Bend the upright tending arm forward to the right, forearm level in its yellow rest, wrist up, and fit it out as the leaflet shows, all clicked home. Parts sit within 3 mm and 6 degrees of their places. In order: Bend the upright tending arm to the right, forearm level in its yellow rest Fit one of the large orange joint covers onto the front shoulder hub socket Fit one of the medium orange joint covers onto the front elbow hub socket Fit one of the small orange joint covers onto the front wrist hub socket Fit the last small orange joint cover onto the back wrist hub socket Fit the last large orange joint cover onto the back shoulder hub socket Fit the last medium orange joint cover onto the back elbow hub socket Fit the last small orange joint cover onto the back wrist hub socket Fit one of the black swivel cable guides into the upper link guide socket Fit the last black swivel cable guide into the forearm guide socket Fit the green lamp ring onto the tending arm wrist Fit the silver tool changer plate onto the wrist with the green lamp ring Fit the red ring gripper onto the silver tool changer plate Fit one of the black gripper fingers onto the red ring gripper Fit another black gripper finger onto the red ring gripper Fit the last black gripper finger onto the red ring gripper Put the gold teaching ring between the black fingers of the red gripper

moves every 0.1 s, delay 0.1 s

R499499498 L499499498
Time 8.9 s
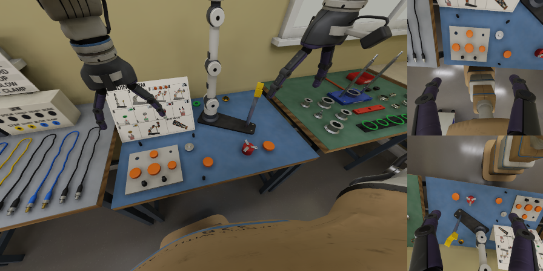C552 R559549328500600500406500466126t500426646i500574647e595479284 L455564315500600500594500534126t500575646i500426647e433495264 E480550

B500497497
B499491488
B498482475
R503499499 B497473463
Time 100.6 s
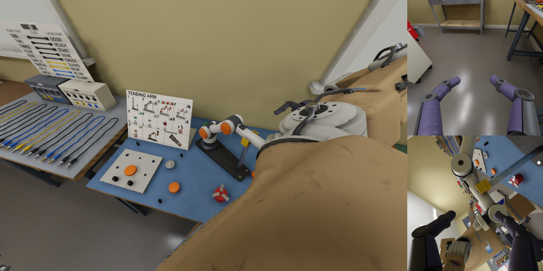C548 R570585347407520469534582453074t500454646i500545647e607528320 L340639235414552500501502600056t500536646i500464646e387568189 E451547

R454471513510501503500
R452475508511502498500
R451478504513503495500
R449481502514503493500
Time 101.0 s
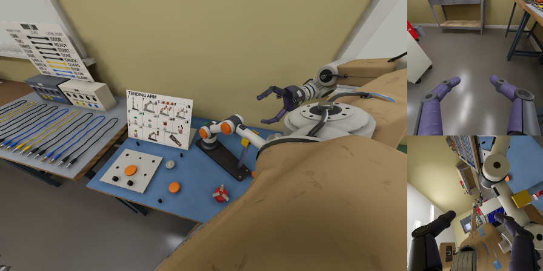C548 R549575352407526474534588467074t500454646i500545647e613533310 L340639235414552500501502600056t500536646i500464646e387568189 E451547

R449483502514503491500
R447486501515502490500
R446490499515501489500
R445496497514501489500
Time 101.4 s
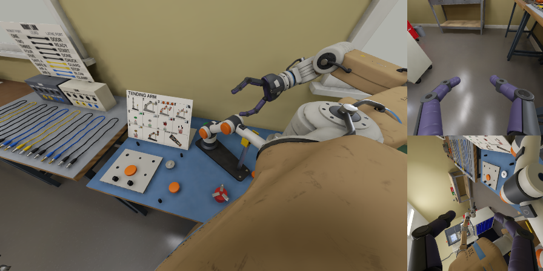C548 R527570353412544482547587485074t500454646i500545647e613541311 L340639236414552500501502600056t500536646i500464646e387568190 E451547

R446502495514501490500
R447508493513500491500
R447512492513498491500
R448516492512498491500
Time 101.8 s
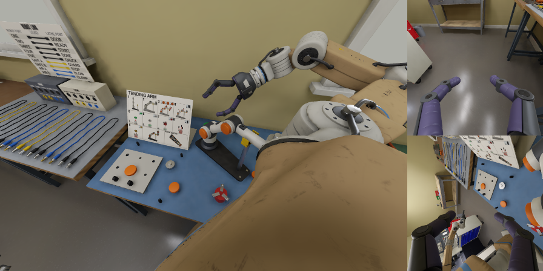C548 R504574351420559490559581501074t500454646i500545647e606540324 L341639236414552500501502600056t500536646i500464646e387568189 E451547

R449519492512498492500
R450522492512497493500
R453524492512497493500
R453526492512497493500
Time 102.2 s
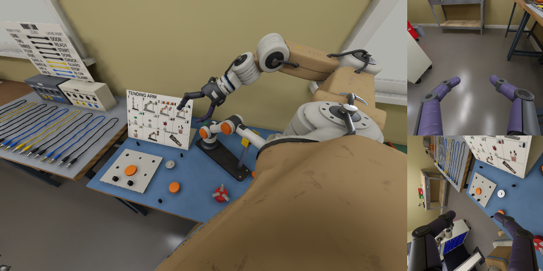C548 R483584348427568497567572517074t500454646i500545647e588540342 L341639236414552500501502600056t500536646i500464646e388568189 E451547

R454527492512496494500e442503533
R455528492512496495500e441503526
R455531491512496495500e439504521
R456532492513495495500e439511515
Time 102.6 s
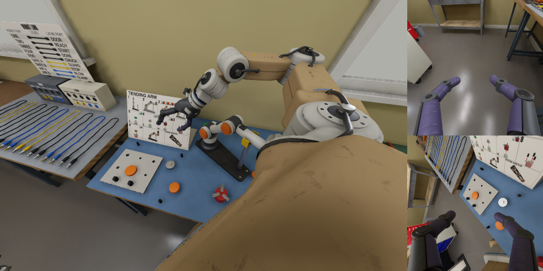C548 R463596345433574503571563532074t500454646i500545647e564541353 L341639235414552500501502600056t500536646i500464646e388568189 E451547

R457533493514495495500e440514510
R459535492514495496500e442516503
R460535493514494496500
R460536493515493497500
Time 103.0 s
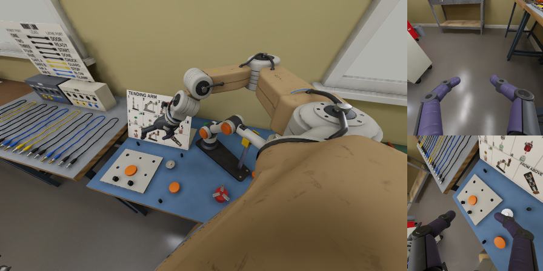C548 R445611343437577512571551549074t500454646i500545647e540548355 L341639235414552500501502600056t500536646i500464646e388568189 E451547

R461537492515493497500
R463538492516493497500
R464539492517492497500
R467537492518492498500
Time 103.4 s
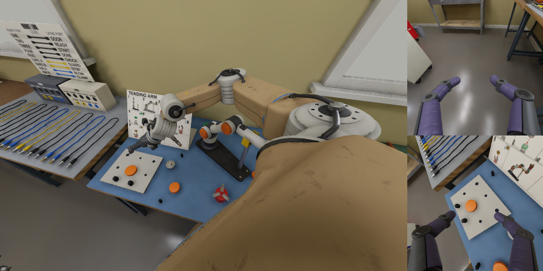C548 R429628340439576521567535566074t500454646i500545647e520557349 L341640235414552500501502600056t500536646i500464646e388568189 E451547

R470537491518491499500
R472536491518491499500e463518473
R475535491519491500500e465515471
R478532491518491500500
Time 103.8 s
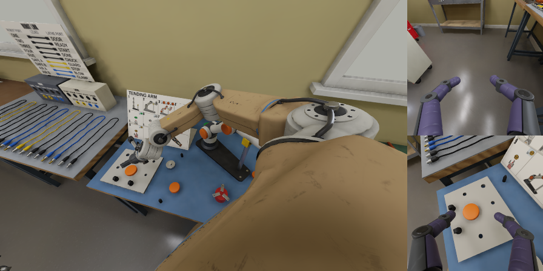C548 R416644337437571532558516580074t500454646i500545647e505564338 L341640235414552500501502600056t500536646i500464646e388568189 E451547

R479531491518491500500
R485522493514493500500
R493510496
R500501500502499501500
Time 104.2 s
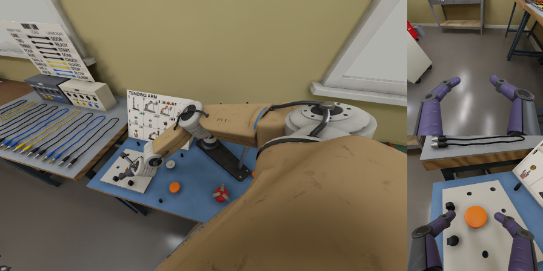C548 R409653334434565538550500587074t500454646i500545647e497571327 L341640235414552500501502600056t500536646i500464646e389568189 E451547

hold
hold
R499508501
R497517502
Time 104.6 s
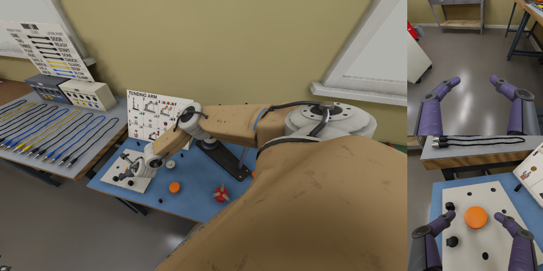C548 R408655335433564538550500587074t500454646i500545647e497572326 L341640235414552500501502600056t500536646i500464646e388568189 E451547

R496519502
R496517503
R497513503
R499508502
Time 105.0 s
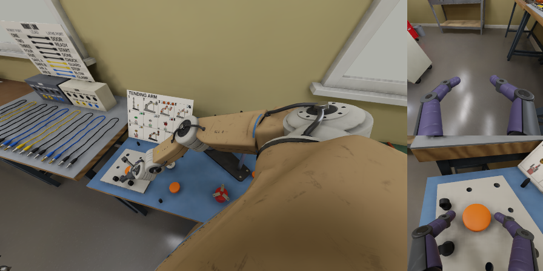C548 R406663336434564538550500587074t500454646i500545647e495578318 L341640235414552500501502600056t500536646i500464646e388568189 E451547

hold
R501499500
hold
hold
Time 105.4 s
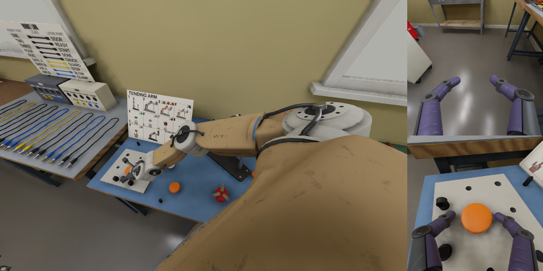C548 R405664336433564538550500587074t500454646i500545647e494580316 L341640235414552500501502600056t500536646i500464646e388568189 E451547

hold
hold
R503498500
R504498501
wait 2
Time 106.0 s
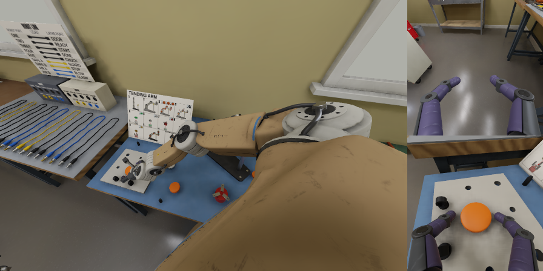C548 R406664337433564538550500587074t500454646i500545647e495580317 L341640235414552500501502600056t500536646i500464646e388568189 E451547

hold
Rt500506500i500495500
hold
Ri500495500
Rt500505500i500495500
Rt500505500i500495500
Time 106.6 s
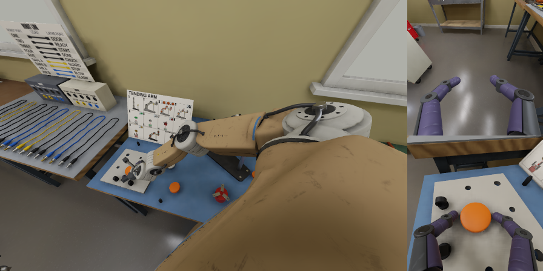C548 R406664337433564538550500587064t500460646i500540647e495580317 L341640235414552500501502600056t500536646i500464646e388568189 E451547

Ri500495500
Rt500505500i500495500
Rt500505500i500495500
R502496500t500500501i500499500
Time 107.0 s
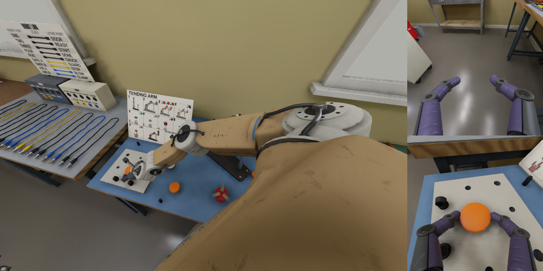C548 R406664337433564538550500587054t500465646i500536647e495580317 L341640235414552500501502600056t500536646i500464646e388568189 E451547

R502492500t500507499i500488498
R502488500500499500500t500516496i500474493
R503485500t500526492i500463487
R505484500499499500500i500465488
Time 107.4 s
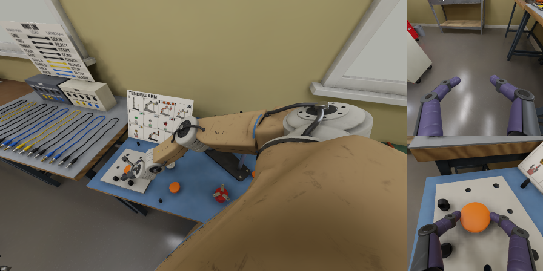C548 R406661336433564537549500587051t500466646i500534646e495576321 L341640235414552500501502600056t500536646i500464646e388568189 E451547

R508481501498498500500t500526492i500464488
R512477501497496500500
R518472501496495500500
R524467502494494500500
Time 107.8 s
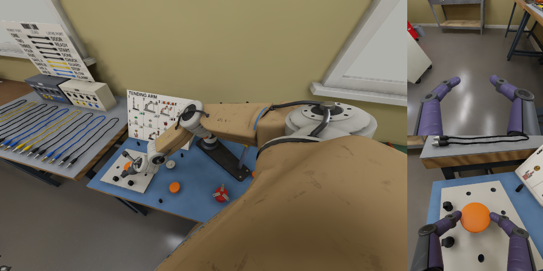C548 R411651336432566532545503589050t500467646i500534646e500567332 L341640235414552500501502600056t500536646i500464646e388568189 E451547

R530461504492492500500
R534457505490491501500
R535456505489493502500
R534454508489496503500
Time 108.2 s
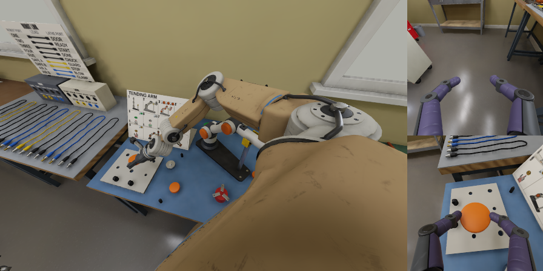C548 R424634338428568516535516592050t500467646i500534646e516553348 L341640235414552500501502600056t500536646i500464646e388568189 E451547

R532453512488500504500
R528455515488505505500
R522462518489511504500
R517466521489515503500
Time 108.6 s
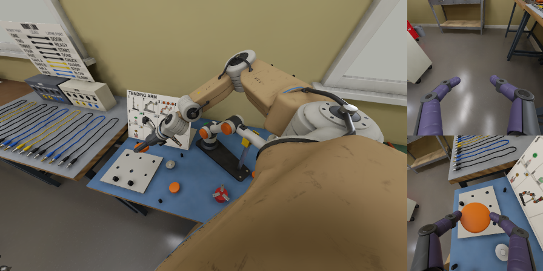C548 R435616344425565510540533586050t500467646i500534646e535543354 L341639235414552500501502600056t500536646i500464646e388568189 E451547

R513471523490517502500
R512475524491517501500
R513478526492517501500
R516479528491518501500
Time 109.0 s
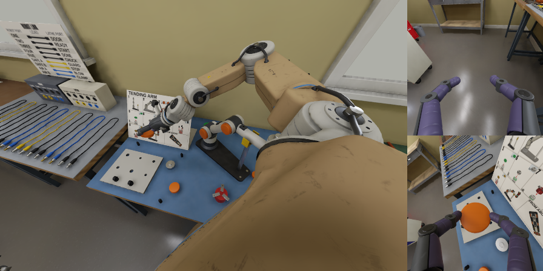C548 R441605355427565520558545568050t500467646i500534646e543538355 L341639235414552500501502600056t500536646i500464646e388568189 E451547

R520480530491517500500
R524479533490516500500
R529479535489516500500
R533482535489515501500
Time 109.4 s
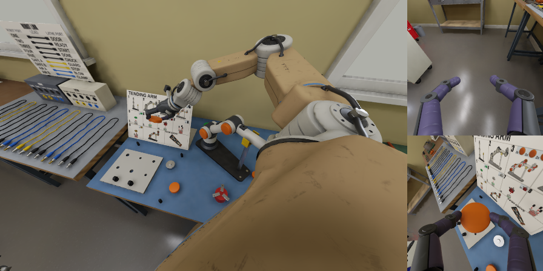C548 R451597369432568527572554544050t500467646i500534646e553534355 L341639235414552500501502600056t500536646i500464646e388568189 E451547

R538485536488515501500
R541489534487513501500
R543493532486511501500e529500493
R546498530485510502500e527501492
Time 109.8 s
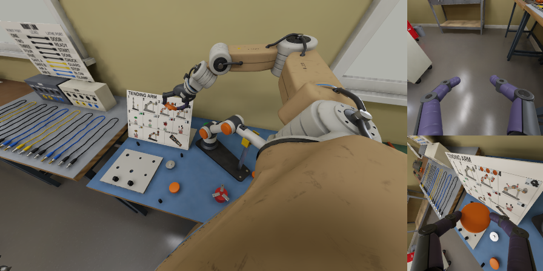C548 R469593385436572526577562517050t500467646i500534646e567534352 L341639235414552500501502600056t500536646i500464646e388568189 E451547

R546503526484509503500
R547508523484508503500
R548512521483508503500
R545515518483507503500
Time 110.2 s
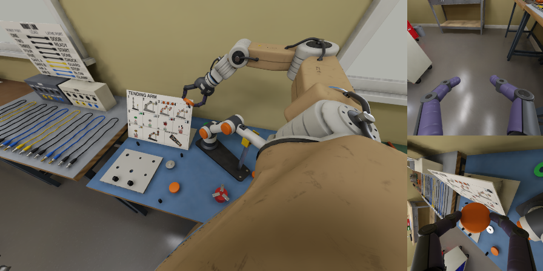C548 R489597396435574516574567492050t500467646i500534646e577537348 L341639235414552500501502600056t500536646i500464646e388568189 E451547

R543518515482507503500
R541521512483507503500
R540525509483507503500
R538527506483506503500
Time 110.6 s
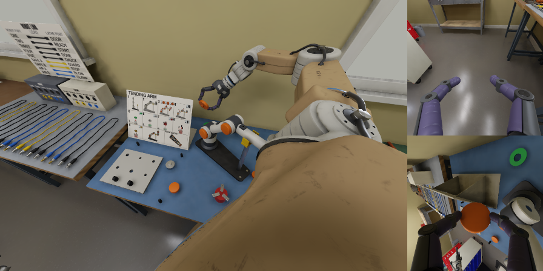C548 R506607401432574503569565467050t500467646i500534646e578540348 L341639235414552500501502600056t500536646i500464646e387568189 E451547

R537531504482507503500
R533535501483507503500
R531541497484507503500
R527541493486507503500
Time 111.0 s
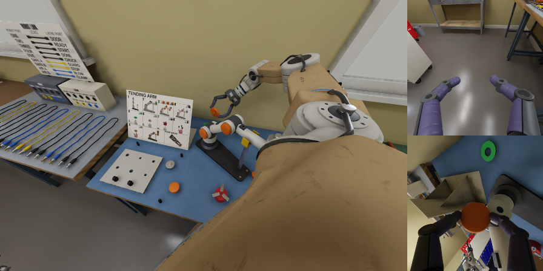C549 R521622402429570491561556445050t500467646i500534646e571548350 L341639235414552500501502600056t500536646i500464646e387568189 E451547

R522539489489506502500
R514530489493504502500
R507515493496503501500
hold
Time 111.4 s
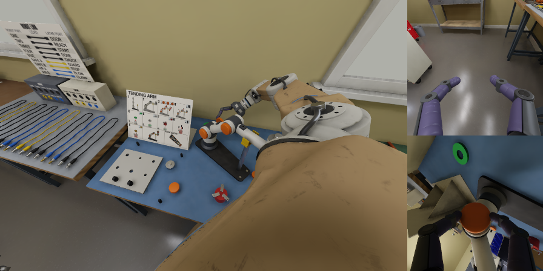C549 R527635399426566487556550434050t500467646i500534646e567560349 L341639235414552500501502600056t500536646i500464646e387568189 E451547

R500498498
hold
R498498496
R494499492500501501500
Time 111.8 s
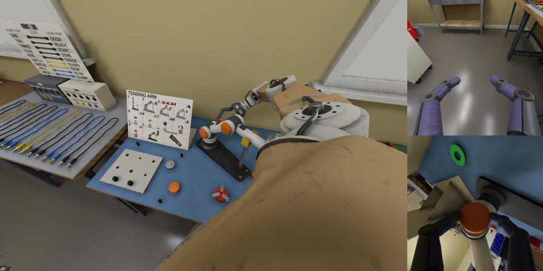C549 R527636399426566488556550434050t500467646i500534646e568560349 L341639235414552500501502600056t500536646i500464646e387568189 E451547

R491499489
R491498489500501500500
R492497491
R494498493
